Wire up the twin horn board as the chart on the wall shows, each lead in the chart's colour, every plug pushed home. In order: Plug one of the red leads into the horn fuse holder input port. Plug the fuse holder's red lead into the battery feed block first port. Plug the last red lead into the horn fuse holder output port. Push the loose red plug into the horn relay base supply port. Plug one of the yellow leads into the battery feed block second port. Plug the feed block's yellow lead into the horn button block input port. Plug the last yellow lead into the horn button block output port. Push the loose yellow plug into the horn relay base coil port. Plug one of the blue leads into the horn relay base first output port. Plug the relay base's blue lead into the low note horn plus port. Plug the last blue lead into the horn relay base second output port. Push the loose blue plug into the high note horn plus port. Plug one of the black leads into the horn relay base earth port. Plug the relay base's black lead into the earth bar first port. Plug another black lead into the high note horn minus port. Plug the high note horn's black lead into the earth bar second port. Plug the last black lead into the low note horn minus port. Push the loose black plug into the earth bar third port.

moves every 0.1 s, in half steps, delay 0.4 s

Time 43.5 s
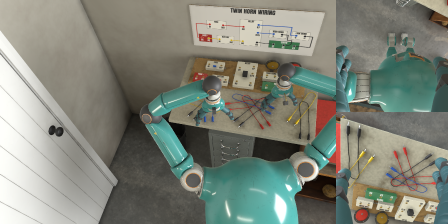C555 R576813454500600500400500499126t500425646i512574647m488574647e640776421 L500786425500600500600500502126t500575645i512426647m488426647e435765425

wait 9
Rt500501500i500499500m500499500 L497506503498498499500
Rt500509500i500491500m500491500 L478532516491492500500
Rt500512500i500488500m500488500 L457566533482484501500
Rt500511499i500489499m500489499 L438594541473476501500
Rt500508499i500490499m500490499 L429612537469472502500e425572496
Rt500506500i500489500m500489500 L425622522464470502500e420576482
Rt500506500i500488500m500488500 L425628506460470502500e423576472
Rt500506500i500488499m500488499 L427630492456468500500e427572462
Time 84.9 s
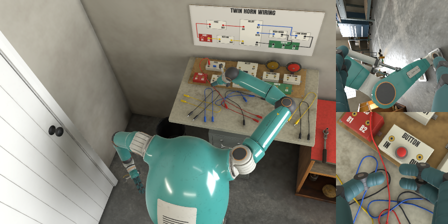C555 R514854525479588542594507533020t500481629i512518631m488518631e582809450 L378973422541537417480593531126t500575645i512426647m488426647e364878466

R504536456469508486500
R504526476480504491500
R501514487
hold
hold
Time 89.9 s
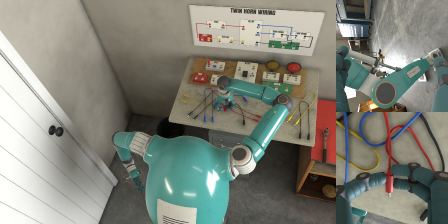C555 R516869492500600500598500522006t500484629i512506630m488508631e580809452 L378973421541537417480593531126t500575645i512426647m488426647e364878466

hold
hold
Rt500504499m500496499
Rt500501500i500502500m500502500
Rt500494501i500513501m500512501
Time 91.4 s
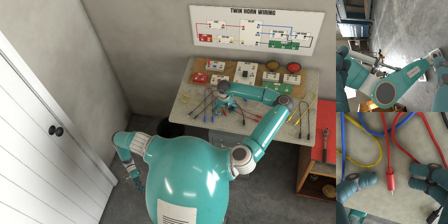C555 R516872490500600500598500522044t500469629i512531630m488531630e581810452 L378973422541537417480593531126t500575645i512426647m488426647e364878466

Rt500501501
Rm500505501
Rt500500501i500504501m500504501
hold
Ri500503501m500503501
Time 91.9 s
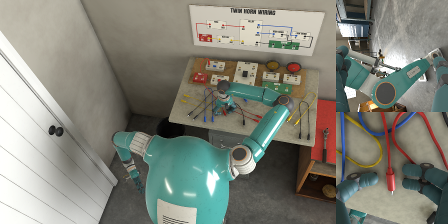C555 R516872490500600500598500522035t500472629i512524630m488524630e581810452 L378973422541537417480593531126t500575645i512426647m488426647e364878466

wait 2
R502500501
R502492501
R502478501t500499501i500501501
R499462502t500499500i500499500m500499500
R500458500
R500472500
hold
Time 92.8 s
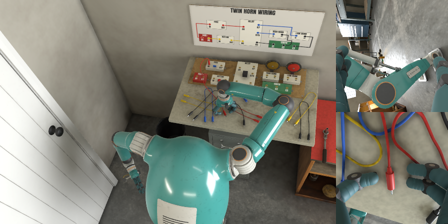C555 R516871490500600500598500522039t500472630i512528631m488528631e581809452 L378973422541537417480593531126t500575645i512426647m488426647e364878466

Rt500501500
hold
Rt500504500i500495500m500495500
R498504499t500505500
R496510498i500495500m500495500
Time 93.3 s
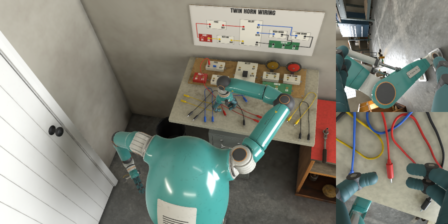C555 R516864490500600500598500522039t500472630i512528631m488528631e580806451 L378973422541537417480593531126t500575645i512426647m488426647e364878466

R496514500500498500500i500495500m500495500
R497514501t500502500i500495500m500495500
R497512501t500502500i500496500
R496512498500498500500t500503500
R496512498t500501500
R497512501500498500500t500501499i500498499m500497499
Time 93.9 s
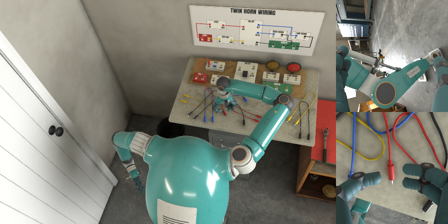C555 R515866490500600500597500522027t500477630i512521631m488521631e580808452 L378973422541537417480593531126t500575645i512426647m488426647e364878466

R497518501t500502500i500499500m500499500
R500522500t500502499i500498499m500498499
R501518498t500502500i500501500m500501500
R500512500i500501500
hold
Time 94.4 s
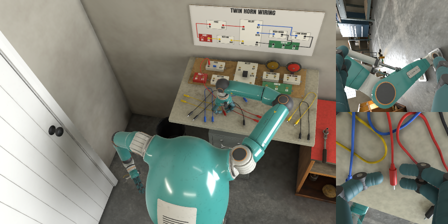C555 R515869490500600500597500524021t500479630i512517630m488517631e579810453 L378973422541537417480593531126t500575645i512426647m488426647e364878466

R502508501
hold
Ri500501501m500501501
Rt500503501i500497501m500497501
Rt500504501i500496501m500496501
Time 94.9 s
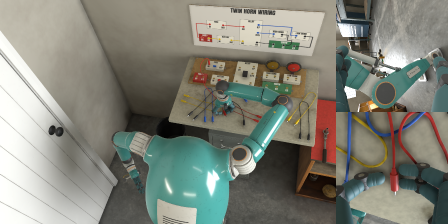C555 R514872490500600500597500524019t500481629i512517630m488517630e580811453 L378973422541537417480593531126t500575645i512426647m488426647e364878466

Rt500504501i500496501m500496501
R500510500t500503501i500496501m500495501
R500510500500500500500t500503500i500495500m500495500
Rm500495500
Rt500498500i500495500m500501500
Rt500499500i500499500m500499500
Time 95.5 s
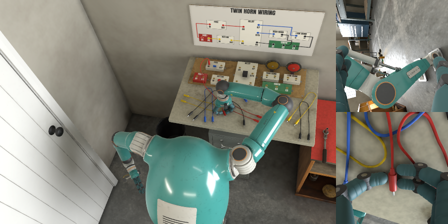C555 R515872490500600500597500524010t500486629i512513630m488513630e580811453 L378973421541537417480593531126t500575645i512426647m488426647e364878466

Rt500502499i500499499m500498499
Rt500503499i500499499
hold
Rm500498500
hold
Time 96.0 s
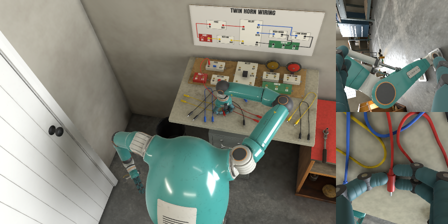C555 R515872490500600501597500524007t500486628i512510629m488511629e580811453 L378973422541537417480593531126t500575645i512426647m488426647e364878466

hold
R501506498
R501498498
R501490498
R500478500
R500470500t500503499i500498500m500497499
R499478502
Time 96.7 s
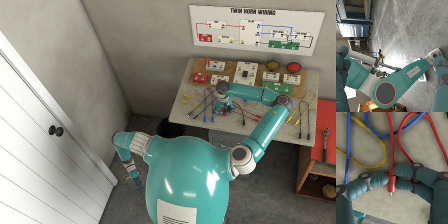C555 R515872490500600500597500524007t500486628i512510629m488511629e580811453 L378973422541537417480593531126t500575645i512426647m488426647e364878466

hold
Rt500503499i500497499
hold
Re498488499
Re496466494
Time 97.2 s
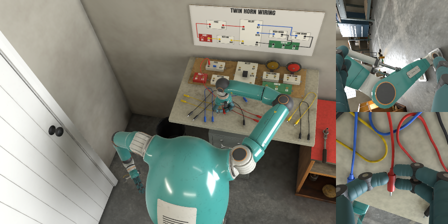C555 R515867490500600500597500524006t500487628i512510630m488510630e580808452 L378973422541537417480593531126t500575645i512426647m488426647e364878466

Re492450492
Re489440491
Re484440491
Re480440491
Re475440491
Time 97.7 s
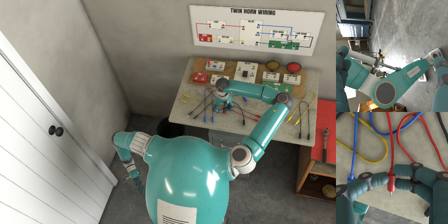C555 R515867490500600500597500524006t500487629i512510630m488510630e579802451 L378973422541537417480593531126t500575645i512426647m488426647e364878466

R498498499e474442491
Re472444490
R501500498e469448491
Re465448491
Re462450492
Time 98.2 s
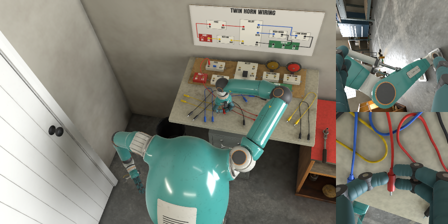C555 R515867490500600500597500524006t500487629i512510630m488510630e573786449 L378973422541537417480593531126t500575645i512426647m488426647e364878466

Re472466494
hold
hold
hold
R498460504e515502491
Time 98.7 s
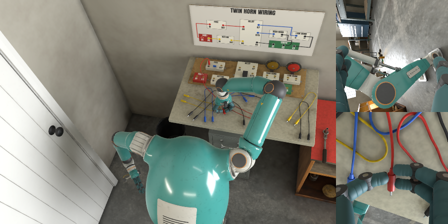C555 R515867490500600500597500524006t500487629i512510630m488510630e565774447 L378973422541537417480593531126t500575645i512426647m488426647e364878466

R496422509501498503500t500505497i500496498m500495498e530506482
R495408515507488514500t500506497e545510472
R494412519512478527500m500495498
R491422525517470536500i500495498m500495498
R492432529522466538500
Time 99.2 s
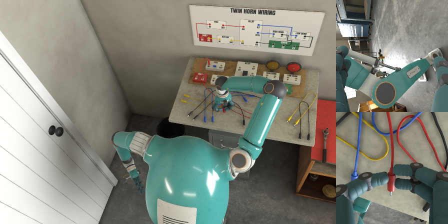C555 R514859491499600501597500524006t500487629i512509630m488510630e567774445 L378973422541537417480593531126t500575645i512426647m488426647e364878466

R489442530530462537500
R488446532533462534500
R487452534535462529500
R487456536539464526500
R484458537542468525500e524526486
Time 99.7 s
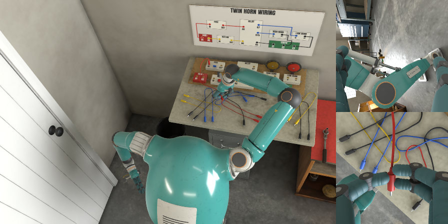C555 R511839498468594514583521552004t500488629i512509630m488510630e581780435 L378973422541537417480593531126t500575645i512426647m488426647e364878466

R485460539544470524500
R482460547550472520500
R478460554555476520500
R475460557556482518500
R473462560554488515500
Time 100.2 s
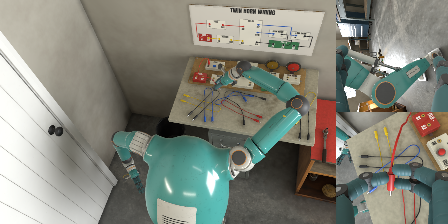C555 R506826508440574530557513581004t500488629i512509630m488510630e589787432 L378973422541537417480593531126t500575645i512426647m488426647e364878466

R468462573553498514500
R461462588552506516500e477518542
R457464599546516516500
R454470604537522516500
R454482600529524513500
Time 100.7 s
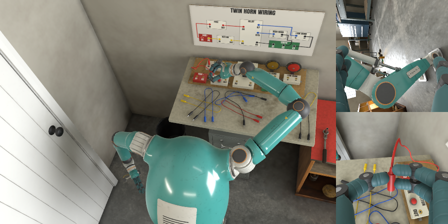C555 R499814525426543551546477586004t500488629i512509630m488510630e590797437 L378973422541537417480593531126t500575645i512426647m488426647e364878466

R457492593524524506500e397408544
R459508589526524492500e371406546
R460540592530526472500e346422546
R466568568531520455500e353450540
R476590529527514444500e381472526
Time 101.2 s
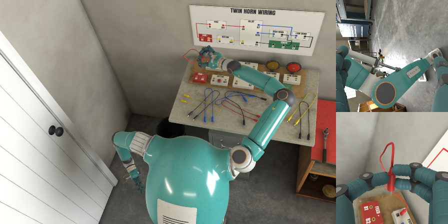C555 R487807551433515573562458566004t500488629i512509630m488510630e572788450 L378973422541537417480593531126t500575645i512426647m488426647e364878466

R491606496506512461500
R498608479481512498500
R500598476463516530500
R499584478455520548500
R498562484456522555500
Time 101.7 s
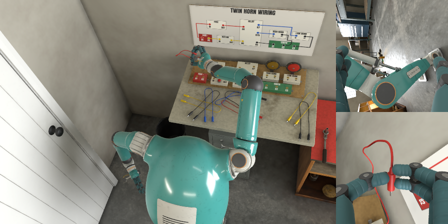C555 R480826564450518585551426545004t500488629i512509630m488510630e541777460 L378973422541537417480593531126t500575645i512426647m488426647e364878466

R498548490461522559500
R498536495468518554500
R498526499478514541500
R499514502488508523500
R500506500495504511500
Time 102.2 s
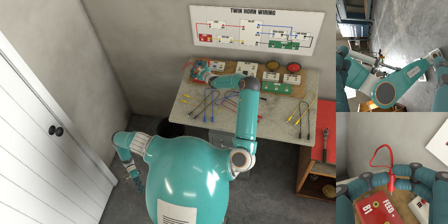C555 R480847560455529584580473553004t500488629i512509630m488510630e544786464 L378973422541537417480593531126t500575645i512426647m488426647e364878466

hold
hold
hold
R500506500t500505498i500496498
R499512502
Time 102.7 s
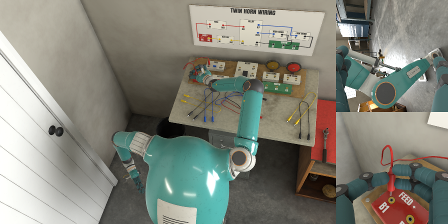C555 R480851560455529584587496548004t500488629i512509630m488510630e548791465 L378973422541537417480593531126t500575645i512426647m488426647e364878466

R499514502498498499500i500497498
R499514502t500504498i500497499m500496498
R499512502
R498512504
R498512504
R499512502
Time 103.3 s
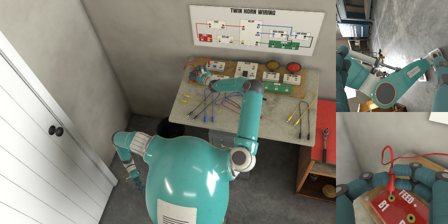C555 R480853560454530584587496549004t500488629i512509630m488510630e548793466 L378973422541537417480593531126t500575645i512426647m488426647e364878466

R502510496
R503504493
R505504489
R505504489m500496498
R505504489
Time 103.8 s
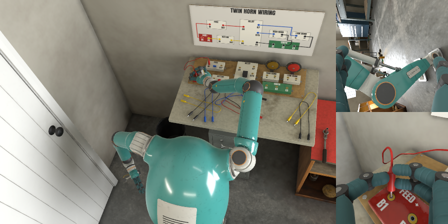C555 R479856561454530584587496549005t500488629i512509631m488510630e548795467 L378973422541537417480593531126t500575645i512426647m488426647e364878466

R505506489
R505506489
R505506489
R506506487
R505506489
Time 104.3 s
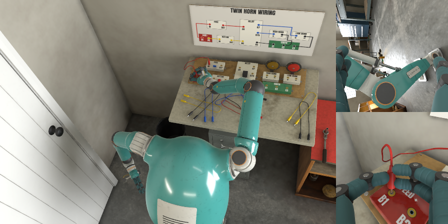C555 R480855558454529584587496549005t500487629i512509630m488510631e549794466 L378973422541537417480593531126t500575645i512426647m488426647e364878466

R505506493
hold
hold
R501506498
Rt500506496m500495497
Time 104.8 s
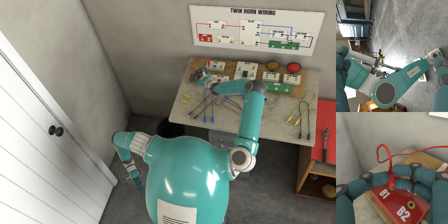C555 R481855556454529584587496549005t500487630i512508630m488510631e551793465 L378973422541537417480593531126t500575645i512426647m488426647e364878466

R500512500499500502500t500511493i500494497m500491495
R500518500497500503500t500515489i500489494m500487492
R500522500t500516489m500486492
R501524498
R501528498496500498500
R501532498
R501538498495500498500i500488493
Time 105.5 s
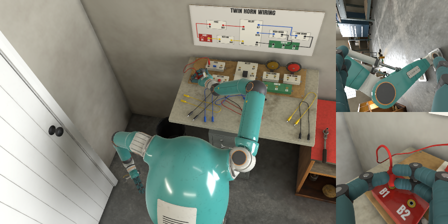C555 R481856556454529584587497549004t500488629i512508630m488510631e551795465 L378973422541537417480593531126t500575645i512426647m488426647e364878466

R500538500
R498536499
R498534499
R498522499
R500510500496498500500
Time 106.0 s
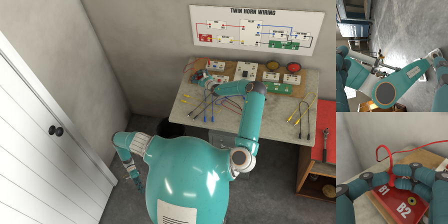C555 R481858556454529584587497549004t500488629i512509630m488510631e551796466 L378973421541537417480593531126t500575645i512426647m488426647e364878466

R498506499
R498506499500500500500
hold
hold
hold
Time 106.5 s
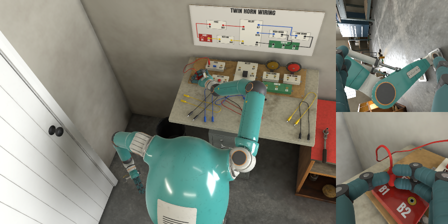C555 R481857556454530583587498549004t500488630i512509630m488510631e551795465 L378973421541537417480593531126t500575645i512426647m488426647e364878466

Rt500511492i500492495m500490494
Rt500501498i500502499m500500498
Rt500494500i500508500m500506499
Rt500493501i500509501m500508500
Rt500493501i500509502
R502504501t500497500i500508502m500503500
Ri500504501
Ri500499500
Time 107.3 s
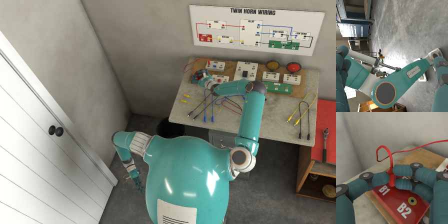C555 R481858556454530584587498549010t500485629i512512629m488513630e551795466 L378973422541537417480593531126t500575645i512426647m488426647e364878466

Ri500498500
Rt500501500
hold
hold
R502492496
R504484491
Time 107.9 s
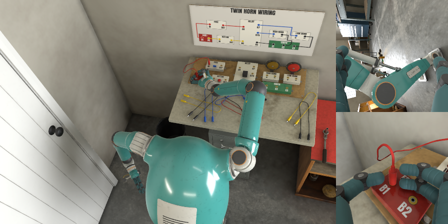C555 R481858556454530583587498549019t500481629i512518631m488517630e551796466 L378973422541537417480593531126t500575645i512426647m488426647e364878466

R509472484
R515466476500498500500
R531462459499490502500
R547466442496482505500
R566468424492472508500
R578474412490464509500
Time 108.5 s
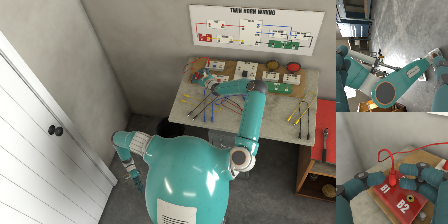C555 R483853553453530583587498549019t500482629i512518631m488517630e554791463 L378973422541537417480593531126t500575645i512426647m488426647e364878466

R589482408487468505500
R592488409486478498500
R587490407482484492500
R584494404479490489500
R584500404474494484500
